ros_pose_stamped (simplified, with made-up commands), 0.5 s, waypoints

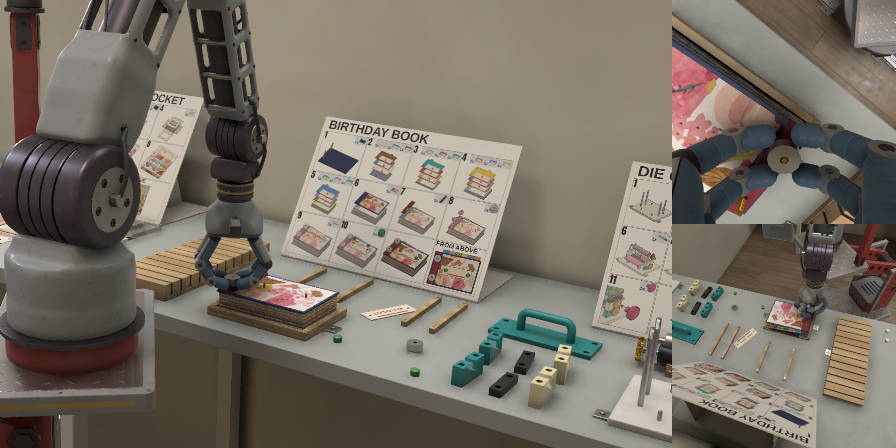R 511 321 46, 0 0 -100, -100 4 0, 11, tips 18 -14 131, 18 13 131, -18 14 130, -18 -14 130. Base. Camera 376 -1099 557, 20 94 -27, 98 -19 6
pose: {position: {x: 0.5109, y: 0.3206, z: 0.0464}, orientation: {x: -0.692, y: 0.722, z: 0.002, w: 0.002}}
gripper: {position: 0.0112}
thumb: {thumb_x: 0.0180, thumb_y: -0.0137, thumb_z: 0.1307}
index: {index_x: 0.0184, index_y: 0.0134, index_z: 0.1306}
middle: {middle_x: -0.0184, middle_y: 0.0138, middle_z: 0.1304}
ring: {ring_x: -0.0184, ring_y: -0.0139, ring_z: 0.1305}
base: {forward: 0.0000, left: 0.0000, turn_left: 0.000}

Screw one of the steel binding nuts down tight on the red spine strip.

pose: {position: {x: 0.5107, y: 0.3207, z: 0.0466}, orientation: {x: -0.911, y: 0.413, z: 0.002, w: 0.001}}
gripper: {position: 0.0000}
thumb: {thumb_x: 0.0180, thumb_y: -0.0067, thumb_z: 0.1307}
index: {index_x: 0.0184, index_y: 0.0064, index_z: 0.1307}
middle: {middle_x: -0.0184, middle_y: 0.0068, middle_z: 0.1305}
ring: {ring_x: -0.0184, ring_y: -0.0068, ring_z: 0.1305}
base: {forward: -0.0001, left: -0.0001, turn_left: 0.000}
